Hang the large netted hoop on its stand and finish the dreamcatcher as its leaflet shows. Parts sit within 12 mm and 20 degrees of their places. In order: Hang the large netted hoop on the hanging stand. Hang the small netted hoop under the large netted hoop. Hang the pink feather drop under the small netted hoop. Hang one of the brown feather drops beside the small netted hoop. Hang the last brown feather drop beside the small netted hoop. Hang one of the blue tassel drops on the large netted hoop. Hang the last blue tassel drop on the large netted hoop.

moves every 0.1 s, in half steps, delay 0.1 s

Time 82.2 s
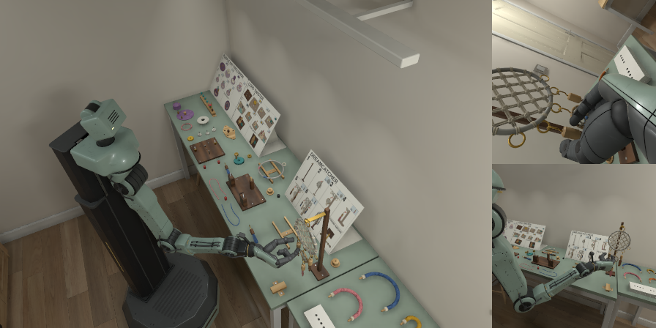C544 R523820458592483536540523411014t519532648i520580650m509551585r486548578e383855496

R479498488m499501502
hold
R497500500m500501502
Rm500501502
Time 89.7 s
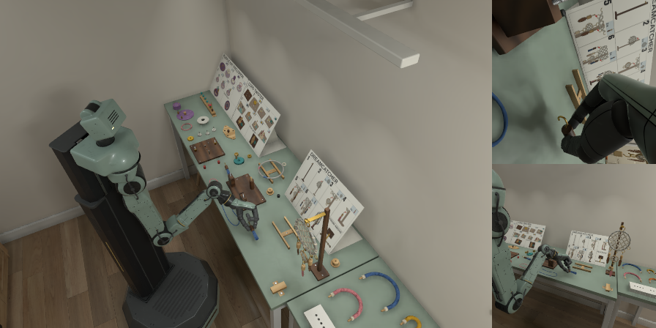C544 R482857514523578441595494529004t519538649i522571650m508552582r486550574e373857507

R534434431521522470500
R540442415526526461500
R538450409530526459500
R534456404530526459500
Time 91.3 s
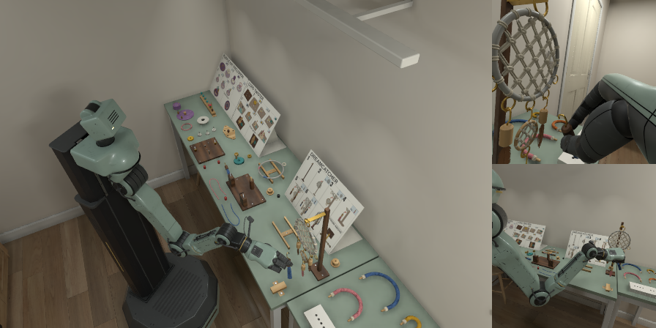C544 R520816433571570505547457423005t521538649i521571651m508553580r486550572e404846482

R563466437537510483500t500505498r500501499
R560474464526508488500
R549486492515504494500
R530496508
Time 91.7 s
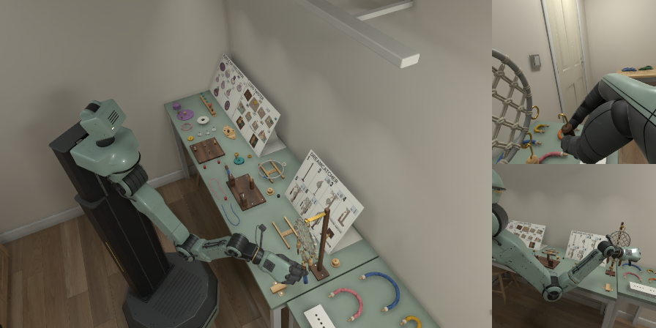C544 R532810425577561515540471413005t520539648i521571651m508553580r486550571e414839474

R513500508
hold
Rt500504500i501496499m500500501r500499501
hold
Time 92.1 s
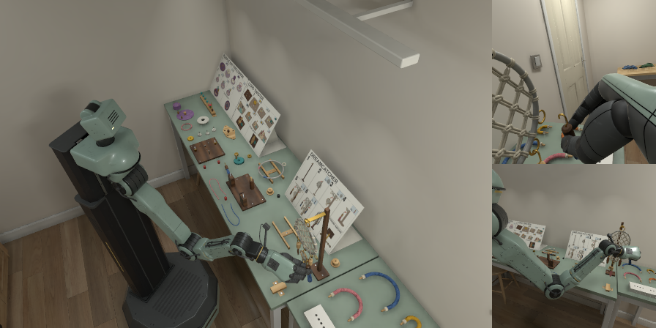C544 R534809426578561515540471413005t520538648i521571651m508553580r486550571e415838475

Rr500499502
R501500502t500504499m500499501
R513500508499502498500
R525502514
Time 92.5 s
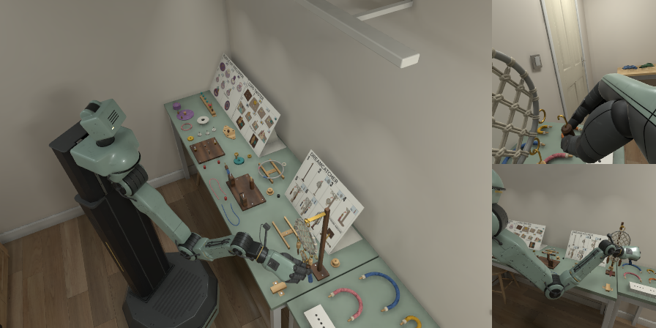C544 R535810426578561514539471413004t520538649i522571651m508553582r486549573e416838475

R532502517
R531500515
R523500511
R516500508
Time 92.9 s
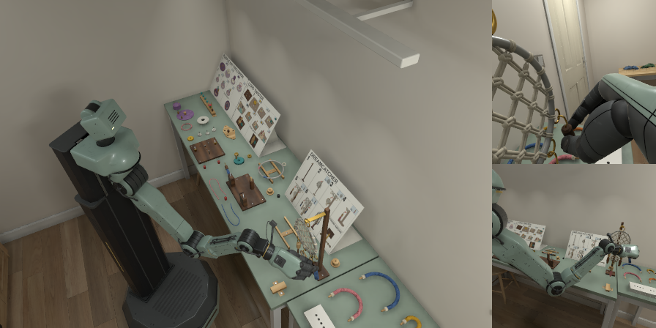C544 R541810429578561514539470413004t520538649i522571651m508552582r486549573e419836477

R509504506504500502500
R504510505511500505500
R500512503515500507500
R497510502515500507500
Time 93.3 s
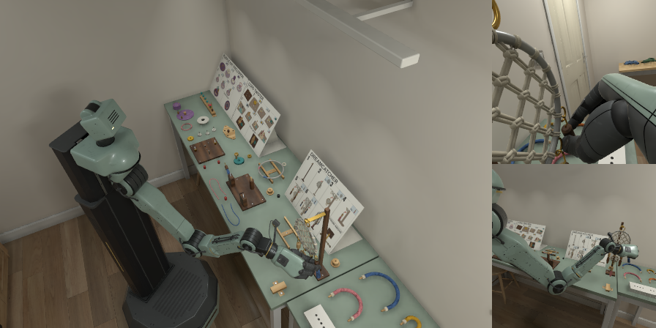C544 R542812431576562518539478411004t520538649i522571651m508552582r486549573e421835476

R497504500509500506500
hold
hold
hold
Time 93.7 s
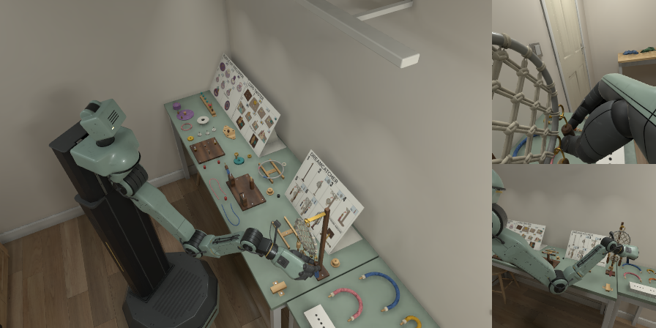C544 R542812431575563521540482410004t520538649i522571651m508552582r486549573e421834475

R500502500t500502499i500498499
R500504500t501500500i500499500
R498504501t500499500i500501500
R497502502
R497500502t500499500i500501500
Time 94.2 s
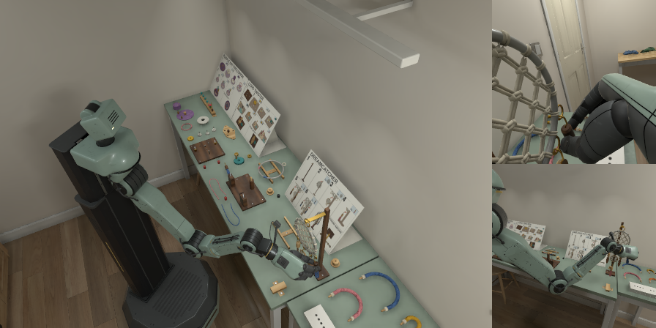C544 R542813431575563521540482410006t520537649i522572651m508552582r486549573e421835476

Rt500499500i500502500
R493500497t500495500i499505500
R488500494t500494500i499508500m500500503r500499503
R477498489t500497500i499506500m500499504r500499505
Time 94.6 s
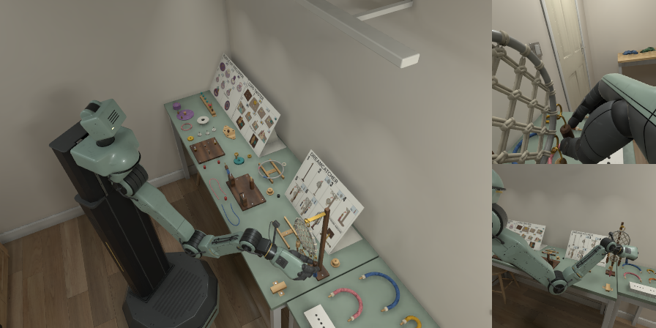C544 R540813431575563521540482410013t520533649i521577651m508552583r486549574e420835476

R468498486m500499504r500500505
R467500485t500501500m500500503
R473498487m500500503r500500502
R485498493m500501502
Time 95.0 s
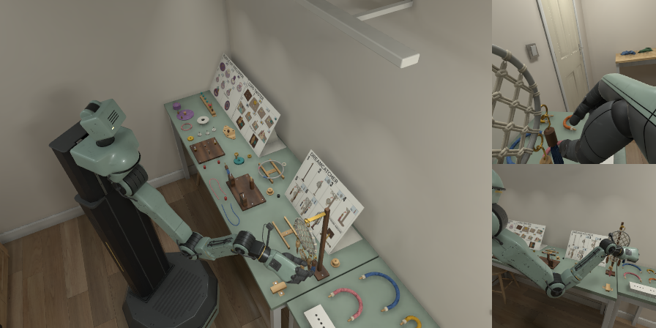C544 R534813428575563521540482410015t520532649i521580651m508552587r486549579e417837475

R495500496m500501502
hold
hold
hold
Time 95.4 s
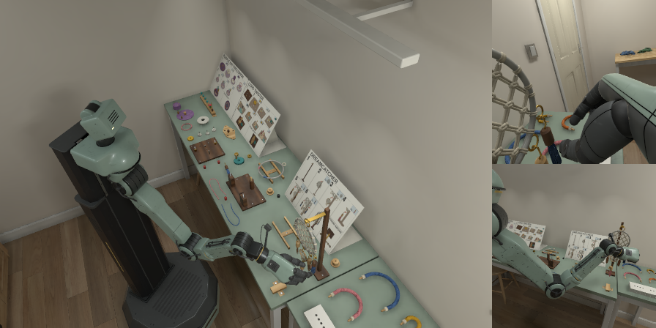C544 R533813427575563521540482410015t520532649i521580651m508553589r486548579e416838474

hold
hold
hold
R484498504497500500500
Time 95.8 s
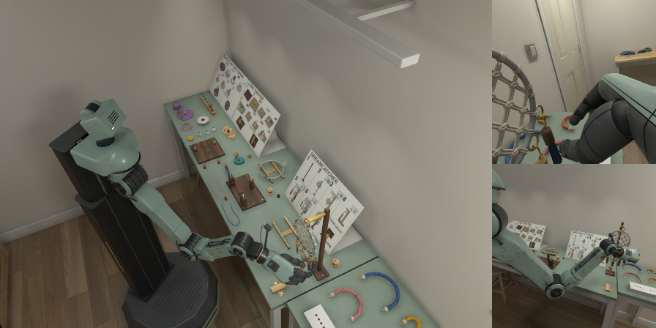C544 R533813427575563521540482410015t520532649i521580651m508553589r486548579e416838474

R463496514493500500500
R450492546485500503500
R445488581477498506500
R448492606473498510500
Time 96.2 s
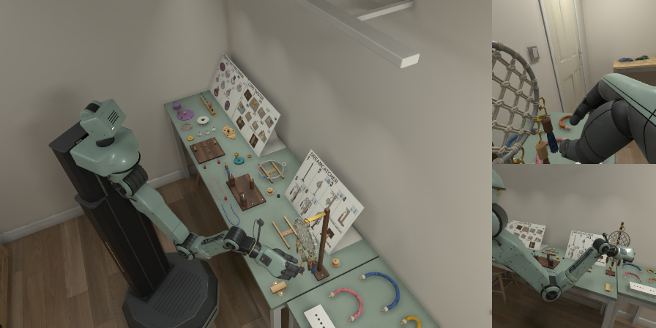C544 R523811436573567514541473413015t520532649i521580651m508553589r486548579e410843481

R453498616471496511500
R458502619472496513500
R461504620472496513500
R463510620472494515500
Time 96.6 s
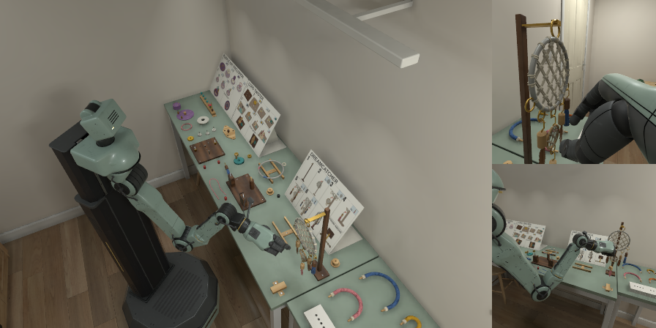C544 R513811461567574499545458421015t520532649i521580651m508553589r486548579e403849495

R466514621470492517500
R471516620470490517500
R472520619470490517500
R472522619470490517500
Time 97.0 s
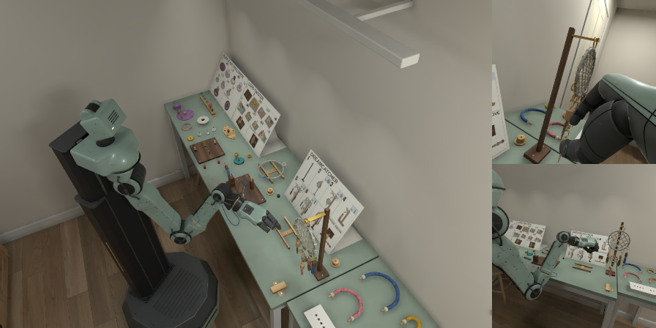C544 R505815487559580485554447435015t520532649i521580651m508553589r486548579e396852507

R472522621468488518500
R471520624467486516500
R470520623469486515500
R469518621469484515500
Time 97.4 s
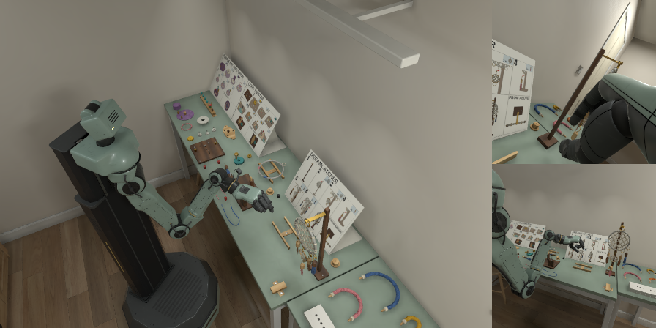C544 R498820512552580470566440454015t520532649i521580651m508553589r486548579e391853516

R467518622468484513500
R464518622471484511500
R464518622474482512500
R463518620474482512500
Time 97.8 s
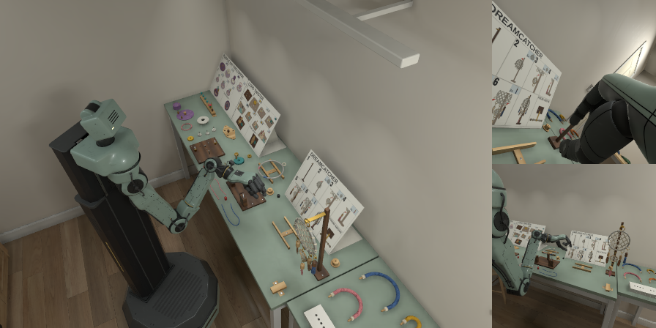C544 R491823538549576458575438476015t520532649i521580651m508553589r486548579e387853523

R461518620477484512500
R457518618479484512500
R457520618481482511500
R455522616482482513500
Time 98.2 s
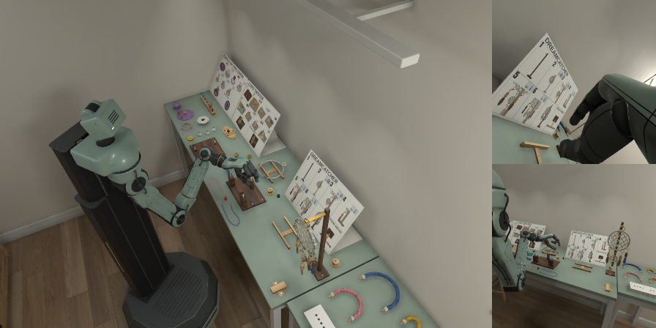C544 R481827563549572451581442496015t520532649i521580651m508553589r486548579e385851532

R454524614483484514500
R453526613487484517500
R453528613491484519500
R452528611491484521500
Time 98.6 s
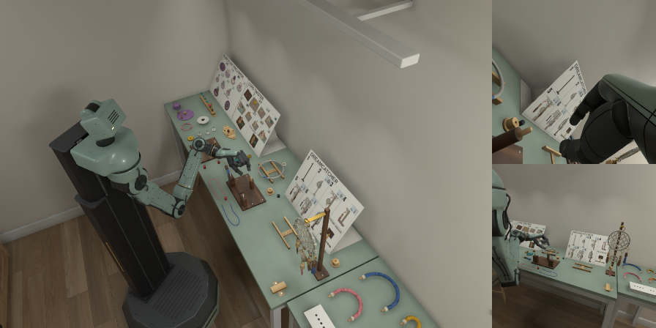C544 R473832585547572449586450510015t520532649i521580651m508553589r486548579e384848540

R450530608492484523500
R447530605493486525500
R443530603494488526500
R439532600495488531500
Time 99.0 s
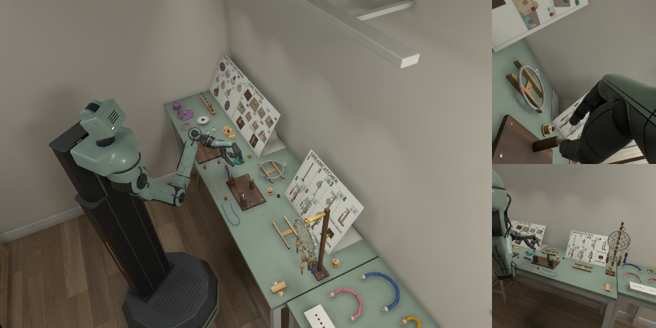C544 R459840611539576448592469523015t520532649i521580651m508553589r486548579e383840557

R437534597495488534500
R439536586496490532500
R444540573497492530500
R462540547499494523500
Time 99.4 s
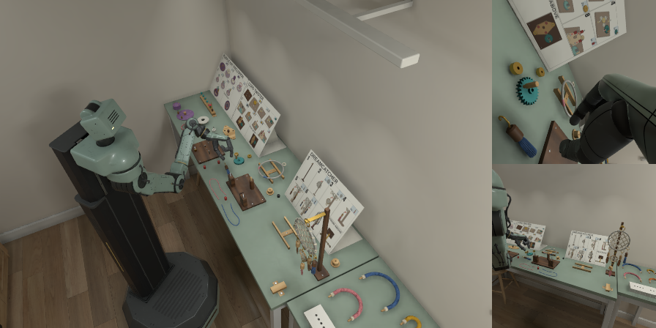C544 R445848630524580446595492531015t520532649i521580651m508553589r486548579e382831570

R479534522501496514500
R492522506
hold
hold
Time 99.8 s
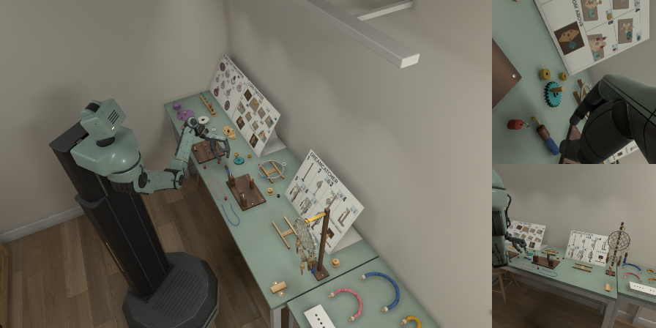C544 R442853633520582446594498533015t520532649i521580651m508553589r486548579e382830571

hold
R508532494500504500500
R513562488500506500500
R512564489
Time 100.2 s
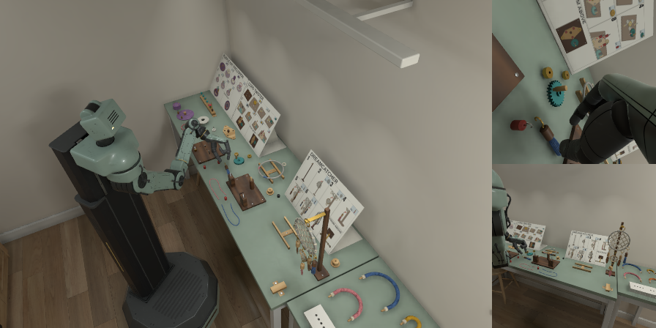C544 R444860631519582446595498530015t520532649i521580651m508553589r486548579e382831569

R507548493
R504536495
R500526497
R500514500
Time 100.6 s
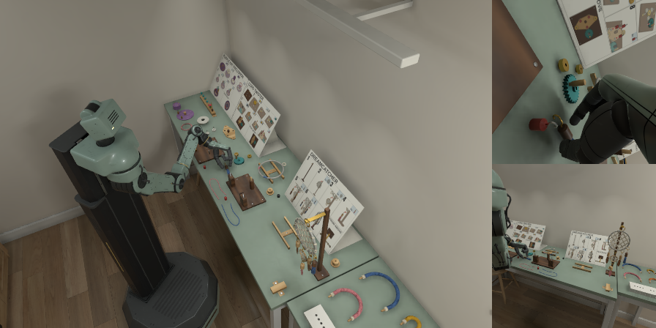C544 R445869630519582446595498530015t520532649i521580651m508553589r486548579e382833567

hold
hold
Rt500502500i500496500
R499500498500502500500t500505500i501493500
Rt500505500i501493500
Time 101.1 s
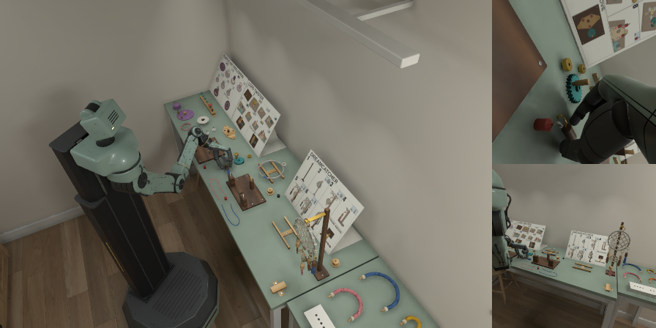C544 R445870630519582446595498530013t520533649i521578651m508553589r486548579e382833567

Rt500505500i501493500
Rt500505500i501493500
Rt500505500
Rt500502499i500494498
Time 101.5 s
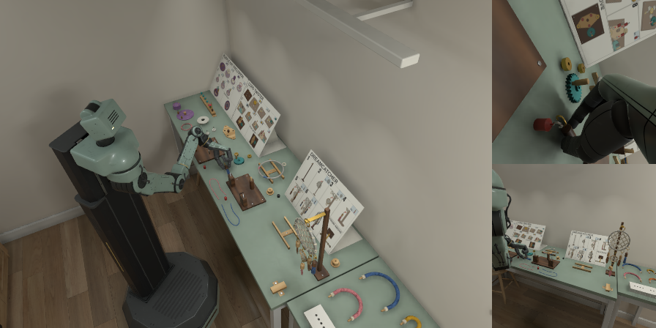C544 R445869630518582446596498529005t519539649i521572652m508553589r486548579e382833567

Rt501505498i501492497m500500497r500500497
Rt501505498i501494497m500499496r500500496
Rt501505499i501496499
Rt500504499m500500496r500501497
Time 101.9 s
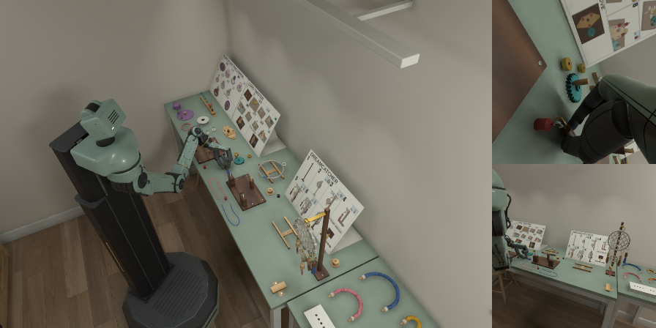C544 R445870630518582446596498529004t520538649i521571650m508552586r486548576e382833567

hold
Rt500505499r500501498
hold
hold
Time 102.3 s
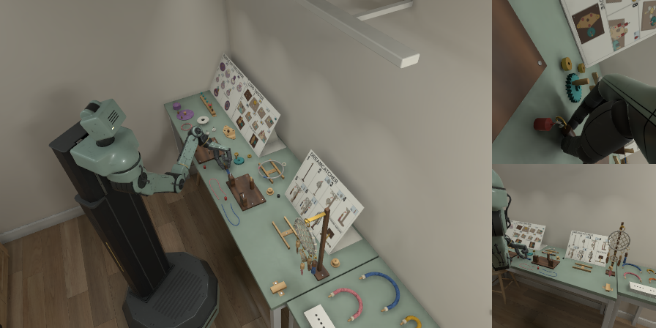C544 R445870630518582446596498529005t519538649i522570651m508552583r486550573e382833567

R502492499
R502482499
R500468500
R499454498
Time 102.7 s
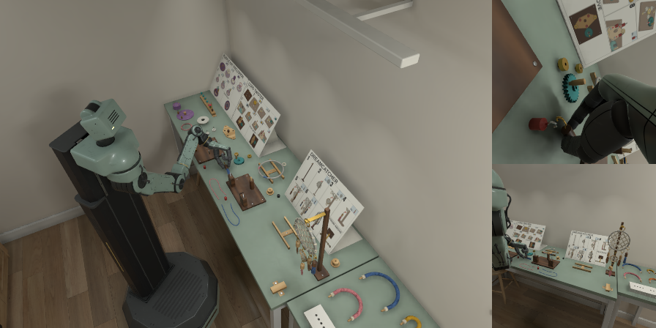C544 R445866630518582446596498529005t519538649i522571651m508552583r486550573e382832568

R496432495501500492500
R495412489505500479500
R497406468510504466500
R500408446516508457500
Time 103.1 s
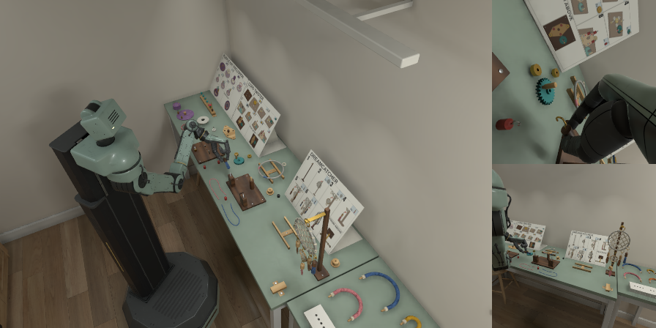C544 R444851628527581449595487529004t519538649i522571651m508552583r486550573e381833568

R517420424521514458500
R538432409526518464500t501505498i500495498m500500499
R555448399529522472500t502506498r500500499
R563460396528522480500i501494498m500500498
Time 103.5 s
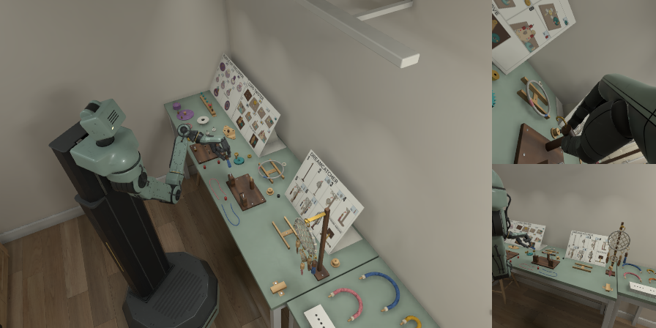C544 R452833609546580461588454510004t520538648i521571650m508553582r486550573e378843553

R567470395528522487500t501505499r500500499
R569474394530522491500
R569478394531522492500
R566480390531520492500
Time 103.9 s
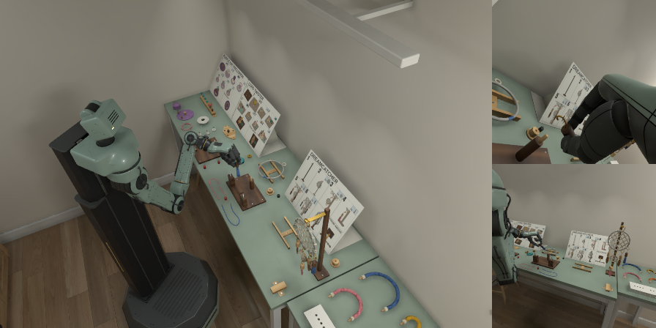C544 R467827586546585474585449484005t520538648i522571650m508553581r486550572e383847543

R564482387531520492500
R561482387533520494500
R556482386534520495500
R552482384533520494500
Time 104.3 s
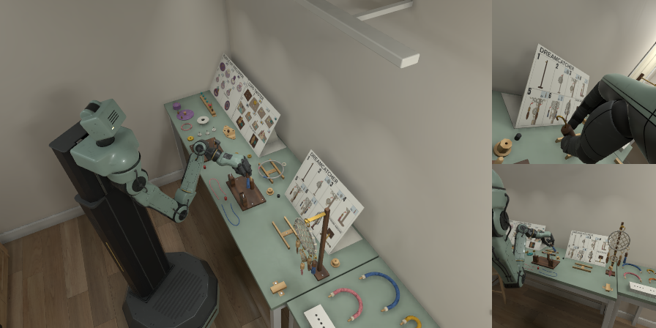C544 R479823565546588487580452463005t520538648i522570650m508553581r486550572e388849535

R548482382534520493500
R544482380536520491500
R539482383534520493500
R534482387534518493500
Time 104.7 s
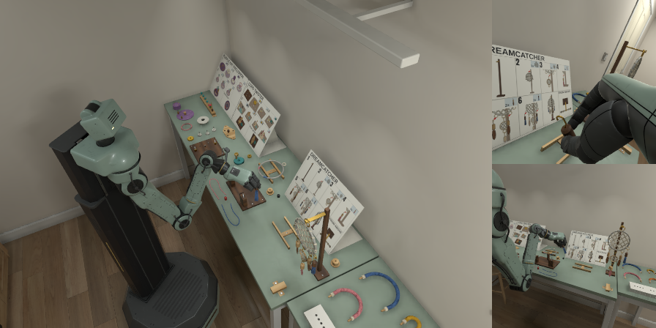C544 R490819540550587504570462440005t520538648i522570650m508553581r486550572e393851525

R531482389533518491500
R528484391531518492500
R527486394531516492500
R526488395533516494500
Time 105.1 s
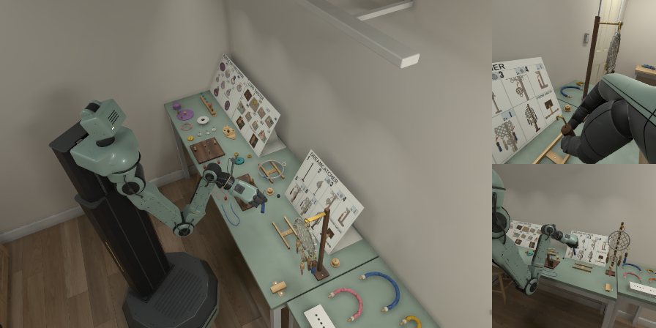C544 R497815514556580521559479422005t520538648i522570650m508553581r486550572e399851512

R524490396531516495500
R524492396531514495500
R524492396532514497500i500495499
R523492395533514498500
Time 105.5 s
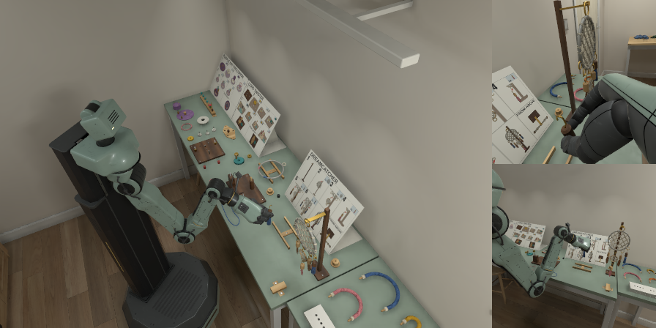C544 R503813491562571534550498413005t520538648i521571651m508553581r486550572e404849500

R522494390533514498500t500506499m500500499r500500499
R526494390535514497500
R533494395536512499500i501494498
R540494415530510501500
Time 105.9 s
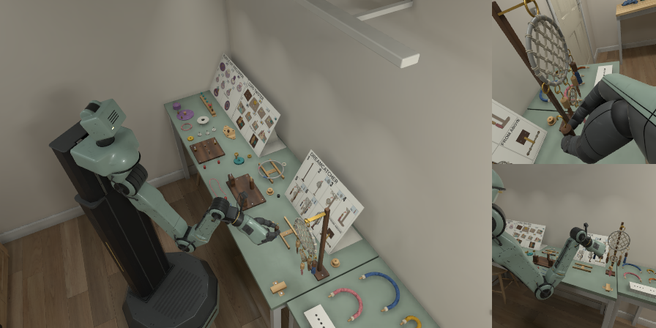C544 R509811468566559546542522412004t519538649i521571651m508553580r486550571e410844486

R540496456517506500500
R533498491507504500500
R518498504
Rt501505499i501495499
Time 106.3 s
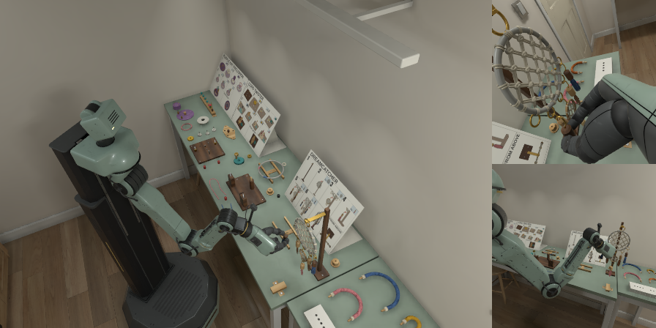C544 R516810463567555550539530413004t519538649i521571651m508553580r486550571e414841482

Rt501504499i501496499m500500501r500500501
hold
R505498506
R514494517503502500500m500500501r500500501
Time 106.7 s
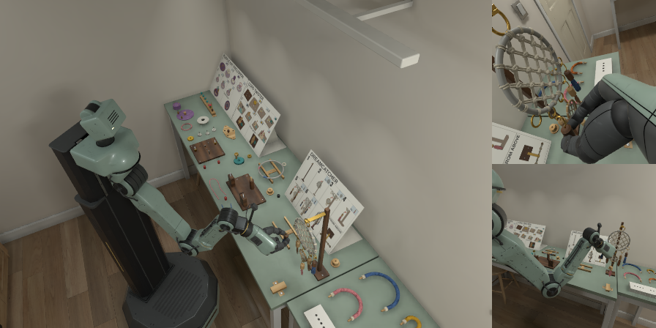C544 R517810463567555549539530413005t520538649i522571651m508553581r486550572e415841482

R524492522506502501500
R528494519
R527498513
R523500511
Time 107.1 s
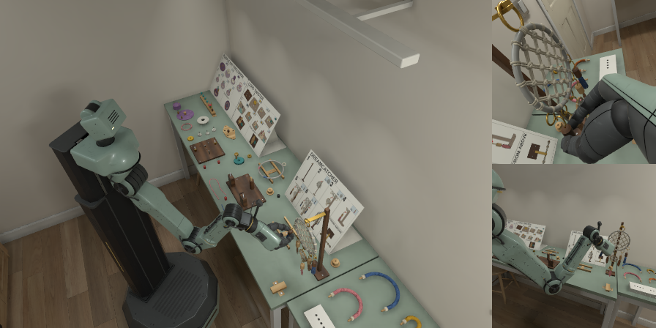C544 R522809467567554550538532413005t520538649i522571651m508553582r486550573e419839483

R515502507499500498500
R508506501492500496500
R503510498486500495500
R500510497485500493500
